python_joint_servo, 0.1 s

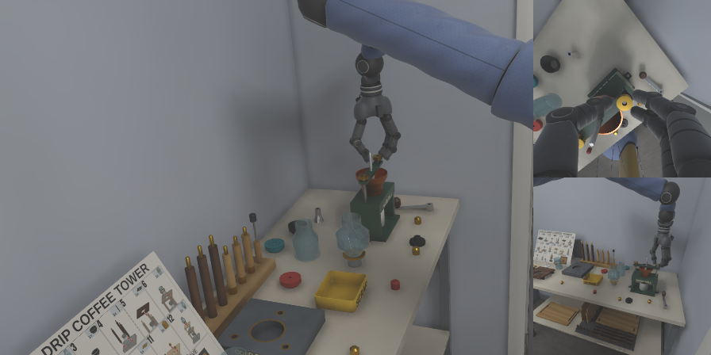R joints 117 32 99 89 66 23 -55, 374 -969 991, -1 0 -100, -94 -35 0, 30, tips 0 -27 177, 15 26 178, -15 26 178. Torso joints 684. Base. Camera 506 687 1620, 11 -92 -37, -99 -6 -13
arm.servo_j([2.047, 0.562, 1.726, 1.561, 1.148, 0.403, -0.965])
arm.gripper.move(0.030)
arm.move_thumb(0.000, -0.027, 0.177)
arm.move_index(0.015, 0.026, 0.178)
arm.move_middle(-0.015, 0.026, 0.178)
torso.move(0.684)
base.move(0.000, 0.000, 0.000)

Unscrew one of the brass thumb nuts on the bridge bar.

arm.servo_j([2.109, 0.567, 1.766, 1.572, 1.056, 0.450, -0.537])
arm.gripper.move(0.031)
arm.move_index(0.015, 0.026, 0.179)
arm.move_middle(-0.015, 0.026, 0.179)
